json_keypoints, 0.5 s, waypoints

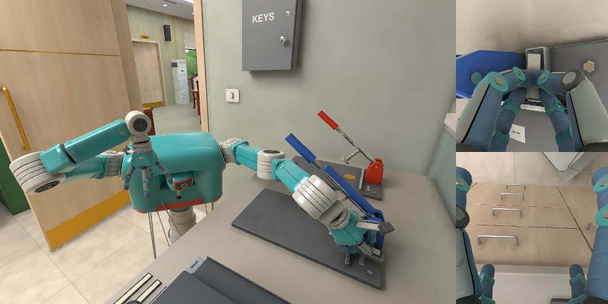R 296 -89 99, 0 0 -100, 0 100 0, 126, tips 0 -73 123, 72 0 123, 0 72 123, -72 0 123. L 677 440 54, 9 70 -71, 97 -22 -9, 10, tips 0 8 122, 7 0 122, 0 -15 123, -17 0 123. Camera 986 27 458, -91 22 -36, 24 97 -2
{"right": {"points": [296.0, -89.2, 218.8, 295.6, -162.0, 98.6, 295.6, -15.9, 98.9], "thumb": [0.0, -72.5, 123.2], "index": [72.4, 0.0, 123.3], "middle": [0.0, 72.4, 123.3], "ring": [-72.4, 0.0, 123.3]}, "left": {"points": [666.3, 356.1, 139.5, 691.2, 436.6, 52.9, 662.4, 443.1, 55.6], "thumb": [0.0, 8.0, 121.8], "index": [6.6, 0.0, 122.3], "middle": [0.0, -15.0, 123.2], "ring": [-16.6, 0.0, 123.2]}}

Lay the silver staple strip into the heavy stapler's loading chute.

{"right": {"points": [296.1, -89.3, 218.8, 295.7, -162.1, 98.6, 295.7, -16.0, 98.9]}, "left": {"points": [666.1, 359.9, 134.4, 686.6, 441.4, 48.2, 667.1, 445.8, 50.0], "thumb": [0.0, 6.8, 121.1], "index": [4.4, 0.0, 121.3], "middle": [0.0, -9.3, 121.1], "ring": [-10.8, 0.0, 121.0]}}
